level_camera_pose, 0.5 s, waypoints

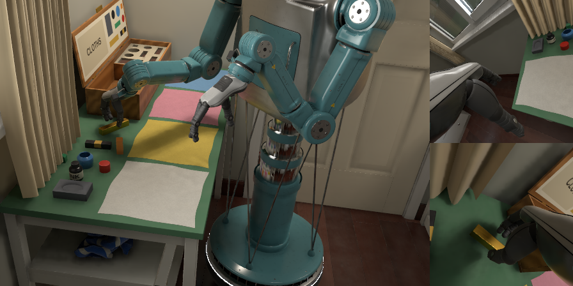R -283 736 1326, 0 100 0, -74 0 67, 40, tips 15 19 124, 21 74 125, 4 75 125. L 34 544 971, 0 100 0, 77 0 63, 96, tips 15 12 123, 21 -106 124, 4 -106 125. Base. Camera 1493, 4 52 86, 100 -7 0
R429684582500600500426500567040t500500500i500500500m500500500 L509636493500600500577500563096t500500500i500500500m500500500 B500500500

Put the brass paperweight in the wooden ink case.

R429687582499600500426499567040t500499500
